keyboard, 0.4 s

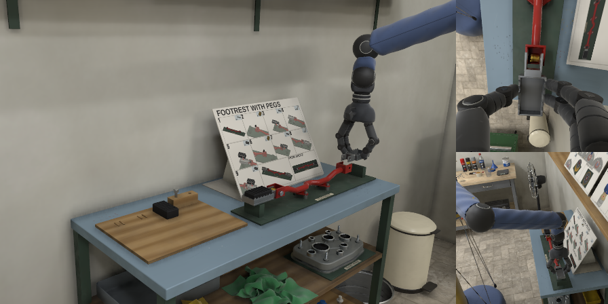R 466 437 1557, 1 100 -1, -68 2 73, 44, tips 0 -34 176, 15 32 178, -15 32 178. Camera 1370, 1 28 96, 100 -3 0

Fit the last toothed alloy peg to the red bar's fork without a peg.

> a1 f7 w2 j1 x14
